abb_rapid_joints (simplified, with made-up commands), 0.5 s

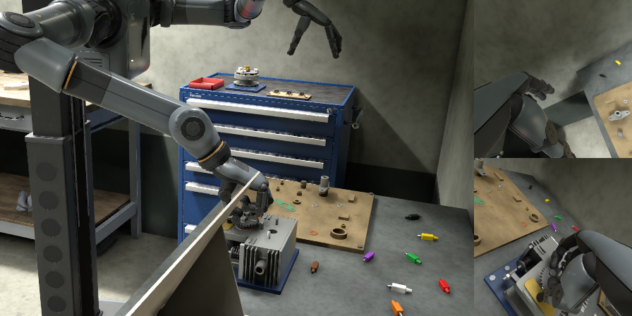R joints -27 86 0 111 69 -27 15, 477 -484 87, 5 3 -100, 99 11 5, 4, tips 17 32 108, 25 61 109, 6 43 73, -13 40 65. L joints 80 39 -56 104 54 -96 73, 606 -13 363, 0 0 -100, -100 0 0, 96, tips 17 13 122, 29 -106 123, 6 -107 125, -18 -107 121. Torso joints 746. Base. Camera 524 -1417 522, -7 95 -32, 99 9 4
T_ROB_R: MoveAbsJ [-27.4,86.1,0.0,111.5,68.8,-27.1,15.5], v10, fine, tool0;
T_ROB_R: g_MoveTo 3.7;
T_ROB_R: Set_thumb [17.1,31.8,107.6];
T_ROB_R: Set_index [25.2,60.5,109.2];
T_ROB_R: Set_middle [5.6,43.4,73.4];
T_ROB_R: Set_ring [-13.1,39.6,65.0];
T_ROB_L: MoveAbsJ [79.9,38.7,-56.2,103.6,54.1,-95.5,73.3], v10, fine, tool0;
T_ROB_L: g_MoveTo 96.0;
T_ROB_L: Set_thumb [16.9,12.6,122.0];
T_ROB_L: Set_index [29.1,-106.0,123.5];
T_ROB_L: Set_middle [5.6,-106.9,124.6];
T_ROB_L: Set_ring [-18.0,-107.0,121.0];
Set_torso [745.8];
Set_base [0.0,0.0,0.0];

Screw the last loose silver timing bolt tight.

T_ROB_R: MoveAbsJ [-25.9,88.0,-0.6,110.2,78.7,-26.6,5.1], v20, fine, tool0;
T_ROB_R: Set_thumb [17.2,32.7,107.6];
T_ROB_R: Set_index [24.9,60.2,109.1];
T_ROB_R: Set_middle [5.6,43.3,74.4];
T_ROB_R: Set_ring [-13.1,40.5,66.3];
T_ROB_L: MoveAbsJ [80.2,38.9,-56.6,103.5,54.5,-95.2,73.4], v10, fine, tool0;
